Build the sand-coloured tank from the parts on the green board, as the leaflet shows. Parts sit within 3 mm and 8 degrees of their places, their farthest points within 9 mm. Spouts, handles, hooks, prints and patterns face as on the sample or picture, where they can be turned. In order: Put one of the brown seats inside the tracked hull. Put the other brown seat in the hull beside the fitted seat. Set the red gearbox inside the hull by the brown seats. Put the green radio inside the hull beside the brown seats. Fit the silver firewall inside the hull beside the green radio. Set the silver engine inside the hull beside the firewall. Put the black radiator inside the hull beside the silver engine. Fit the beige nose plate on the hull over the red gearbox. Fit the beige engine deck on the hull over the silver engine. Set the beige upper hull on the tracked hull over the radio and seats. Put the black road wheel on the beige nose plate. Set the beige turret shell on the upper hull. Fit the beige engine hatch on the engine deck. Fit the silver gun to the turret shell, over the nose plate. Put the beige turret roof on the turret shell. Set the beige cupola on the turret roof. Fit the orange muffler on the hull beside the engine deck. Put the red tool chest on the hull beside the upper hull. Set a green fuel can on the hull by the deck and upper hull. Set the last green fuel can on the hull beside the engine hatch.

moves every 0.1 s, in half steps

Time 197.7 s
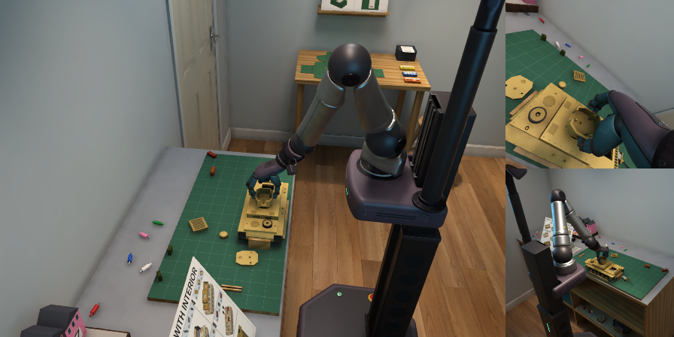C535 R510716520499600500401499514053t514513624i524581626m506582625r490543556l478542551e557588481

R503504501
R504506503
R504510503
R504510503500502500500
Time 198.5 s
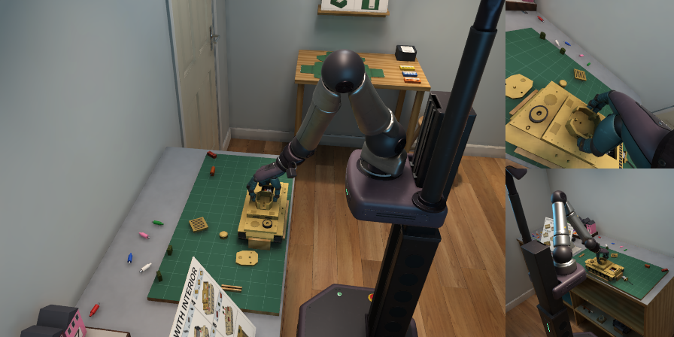C535 R511719520499600499401499515053t515513624i524581626m506582625r490543556l478542551e553591479

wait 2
Rt501508499i500496499m500496499
Rt500501500i500499500m500499500
Rt500498500i500502500m500502500
Rt500496500i500504500m500505500
Rt500496500i500505500m500505500
R503500501i500503500m500503500
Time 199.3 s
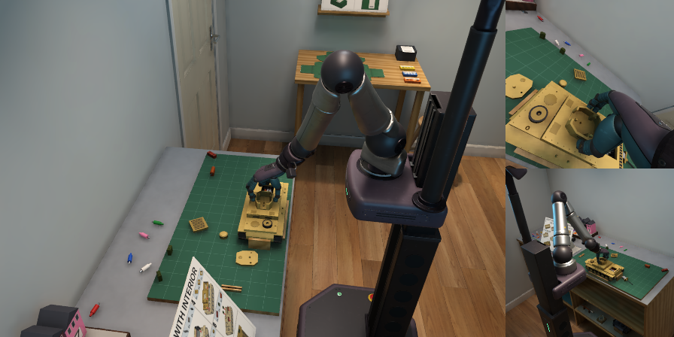C535 R510719520499600499401499515059t515510624i524584626m506585625r490543556l478542551e553591479

Rt500498500r500499502l500499501
Rr500498506l501498505
R504490503r500498504l500498504
R504474503r500498507l501499506
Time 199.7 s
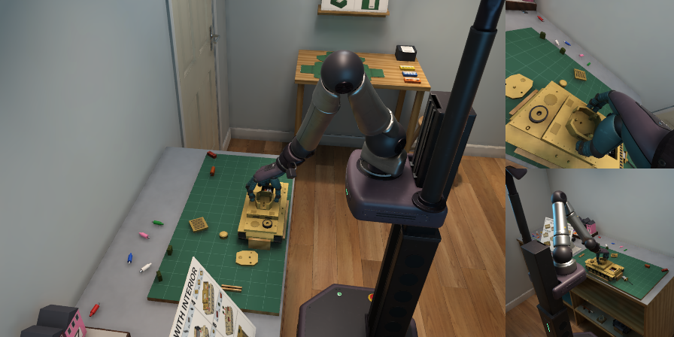C535 R511719520499600499401499515064t515508624i524586626m506587625r490541560l479540554e553591479

R501462502l500499504
R496458502500502500500r500499505l501499504
R482466500500506500500t500498500i499502500m500502500l500500502
R458476496500514500500
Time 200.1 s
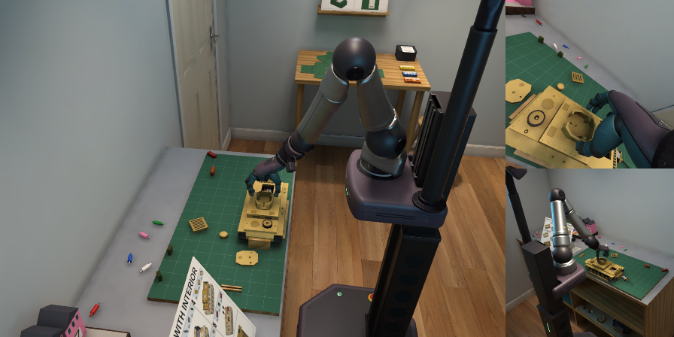C535 R510713520499600499401499517064t515507624i524586626m506587625r490540566l479539559e560585484

R431486491500524500500l500500501e506502490
R407492487500532500500i500501500e491514480
R396496485500540500500e479524475
R391496485500544500500e471528476
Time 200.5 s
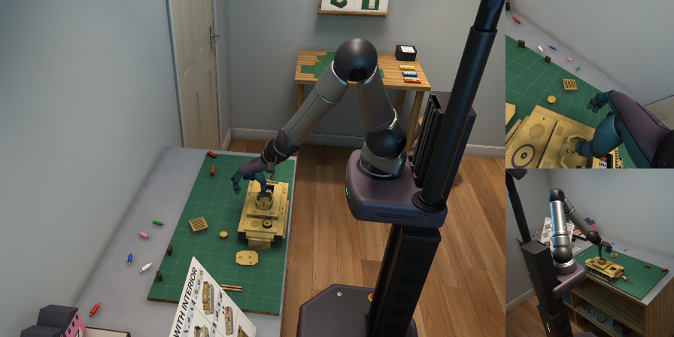C535 R498712518499600499404499529067t514506624i523588626m506588625r490540566l479539560e560586482

R389498486500546500500
R386500484500548500500
R384504484500548500500
R388510484500548500500
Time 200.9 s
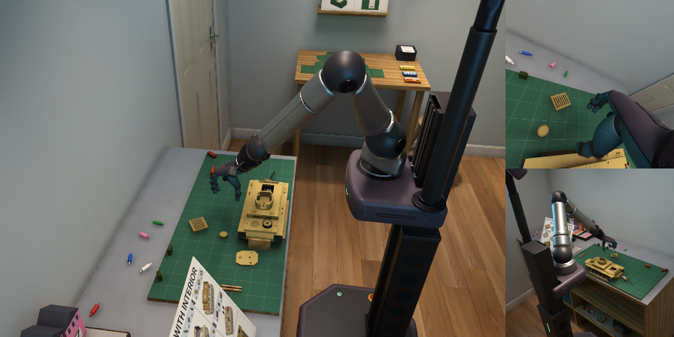C535 R479712515499600499416500554067t514506624i523588626m506588625r490540566l479539560e553592478

R401516487500546500500e439562478
R416524487500546500500
R434532492500548500500
R451540495500548500500
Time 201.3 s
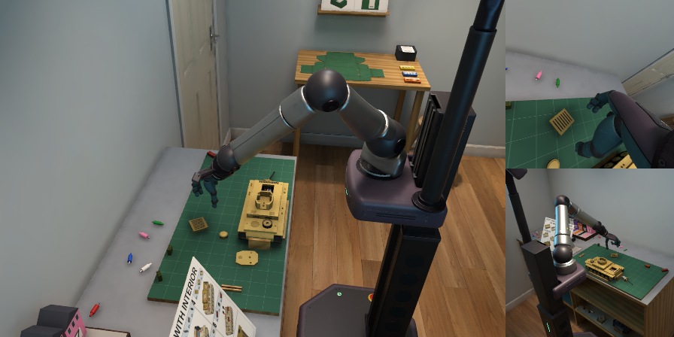C535 R461715513500600500436500577067t514506624i523588626m506588625r490540566l479539560e543603475

R470552497500546500500
R486570498500540500500
R496576500500530500500
R501570502
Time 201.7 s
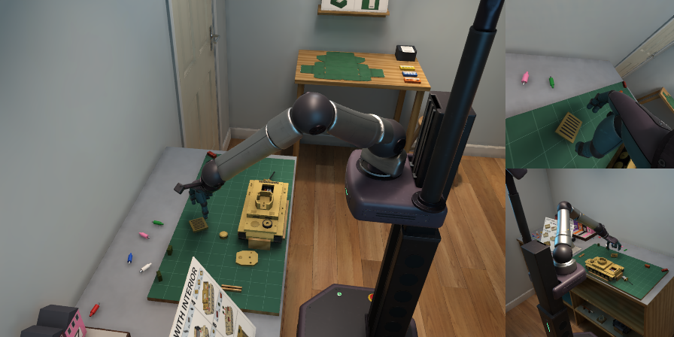C535 R457726512500600500456500590067t514506624i523588626m506588625r490540566l479539560e536616470

R501548502500508500500
R503526501
R503510501
hold
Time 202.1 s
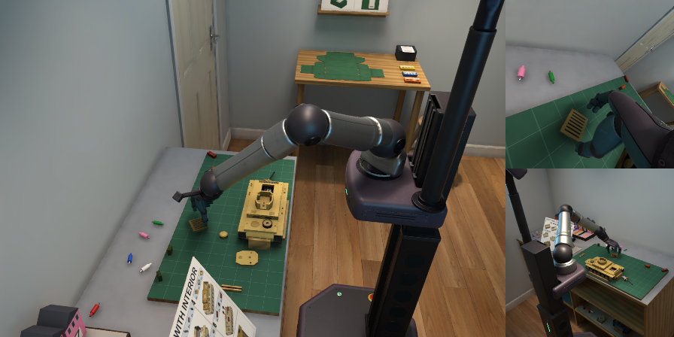C535 R457732512500600500459500591067t514506624i523588626m506588625r490540566l479539560e534621469

hold
hold
R496510500
R489520496
R487530495
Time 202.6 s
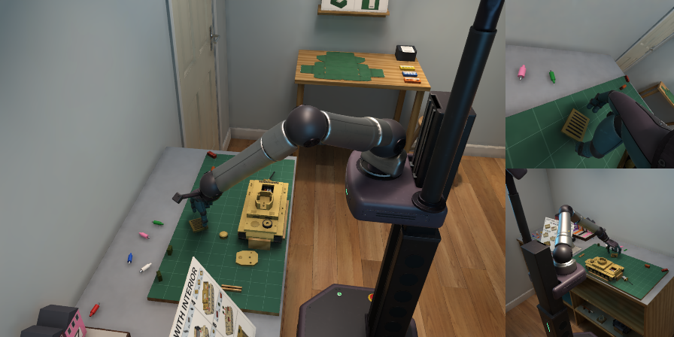C535 R456734512500600500459500591067t514506624i523588626m506588625r490540566l479539560e533622469

R487532495
R493530499
R497524499
R501516502
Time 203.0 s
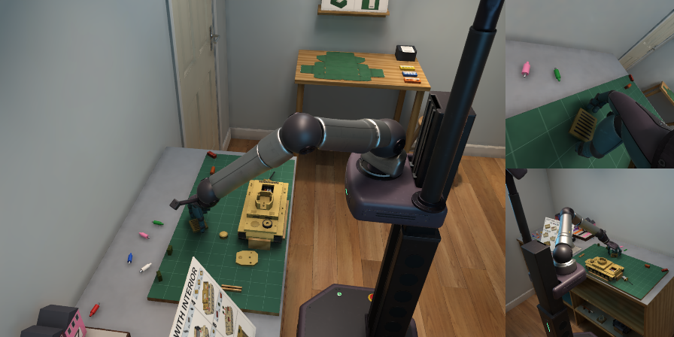C535 R454739511500600500459500591067t514506624i523588626m506588625r490540566l479539560e531627468

R503508501501500502500
hold
Rt501507500i500495500m500494500
Rt501512500i500489500m500488500
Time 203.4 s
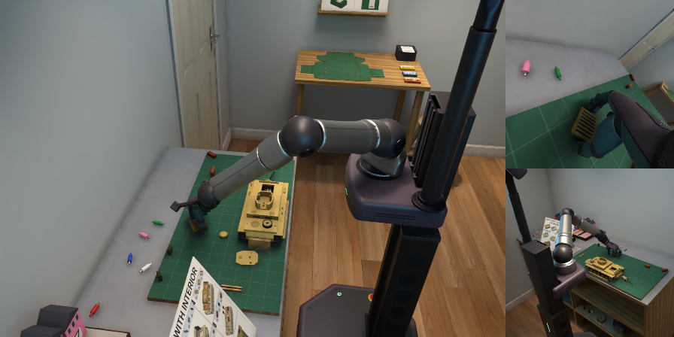C535 R454740511500600500459500591067t515506624i523588626m506588625r490540566l479539560e531628468

Ri500489500
Rt500503500i500499500m500499500
Rt500507500i500501500m500500499r500501498l500501498
Rt500510499i500499499m500498499r500500497l501500497
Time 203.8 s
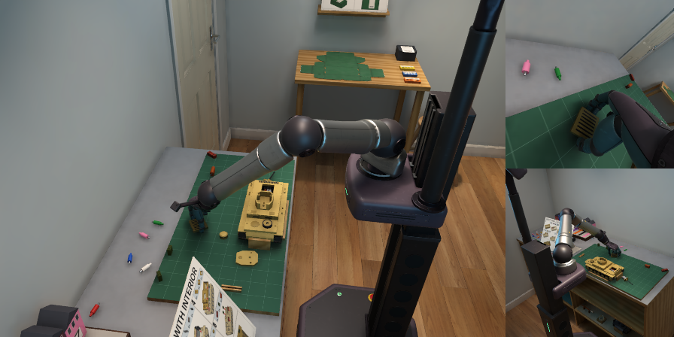C535 R454740511500600500459500591053t515514625i524582626m506582625r490540565l478539559e531628468

Rm500496499
Rt500509499i500494499m500493499r500500497l501501497
Rr500500497l501500497
Ri499494500m500493499
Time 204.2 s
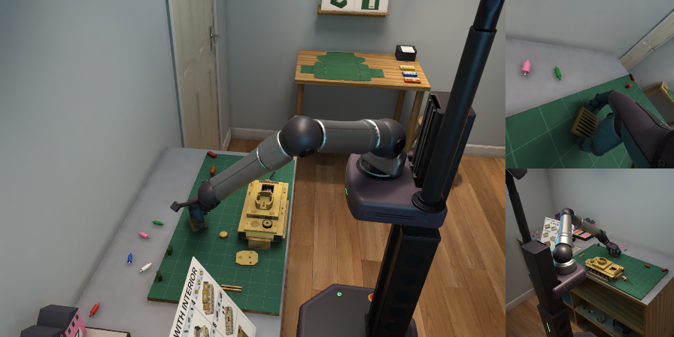C535 R454740511500600500459500591052t515514624i524581625m506581625r491540561l479540555e531628468

Rt501509499r500500497l500500498
hold
Rt501510499i500495500r500501497l500500498
R501488502
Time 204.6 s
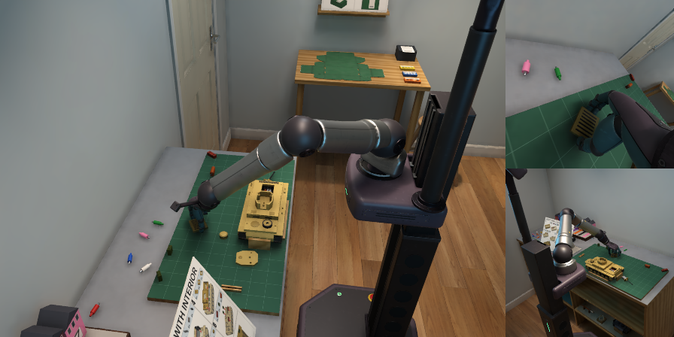C535 R454740511500600500459500591052t516514624i523581625m506581625r491540558l479540553e531628468

R501470502l500501498
R507440506500504500500r499501499
R515410508500508500500
R530390517500516500500
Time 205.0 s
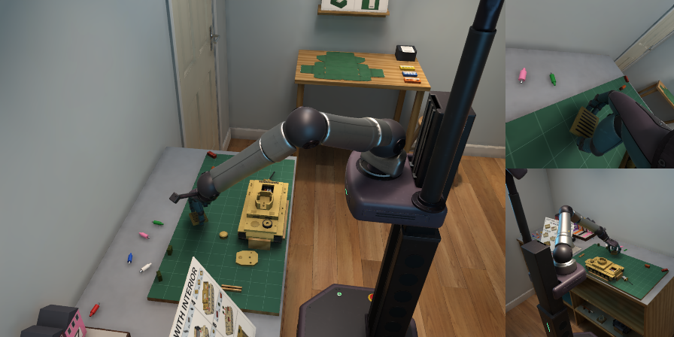C535 R455733511500600500461500592052t516514624i524581625m506581625r490541557l479541551e533622468

R549382528500524500500r500501499l500501499
R573394541500530500500
R594418553499534498500
R612446562499532498500e550436512
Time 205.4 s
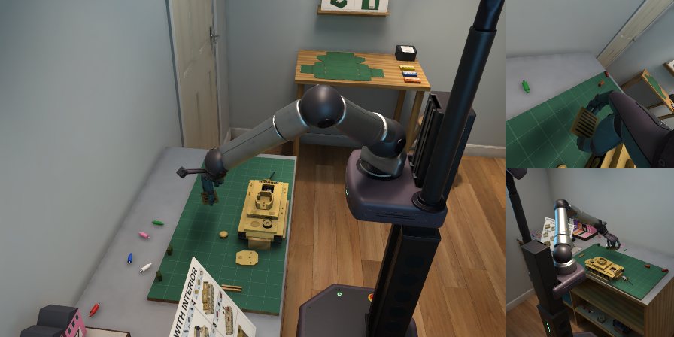C535 R467714518499600500477500597052t516514624i524581625m506581625r490542556l478542551e542609469

R621470569499530498500e545446510
R627486570500528500500e539456508
R627494570502526499500e534464506
R627500570502524499500
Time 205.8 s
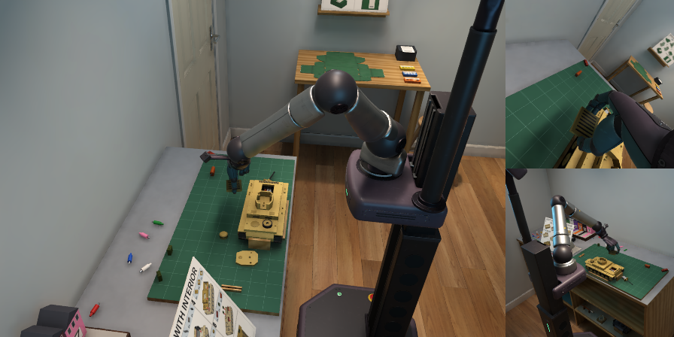C535 R487711529500600500493500600052t516514624i524581625m506581625r490542556l478542551e549600471

R627502570500522500500
R624506569500522500500
R618512566500522500500
R596522554499522498500
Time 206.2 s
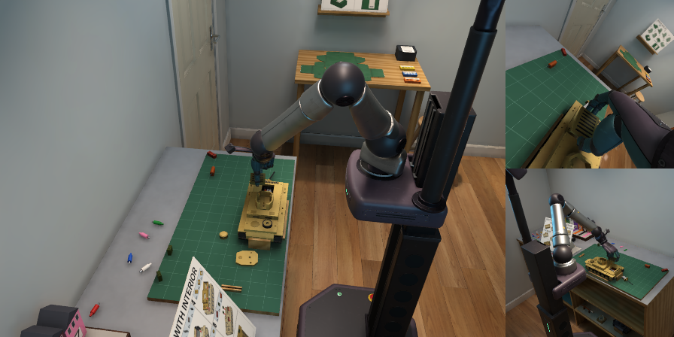C535 R507713541499600500506500600052t516514624i524581625m506581625r490542556l478542551e553596472

R569534538499518498500
R540544523500514500500
R521550512
R509542505
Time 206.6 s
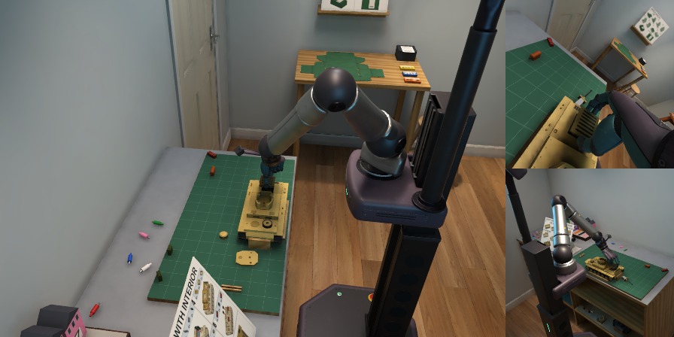C535 R514720544500600500513500599052t516514624i524581625m506581625r490542556l478542551e548599472

R504526503
hold
hold
hold
R502500499
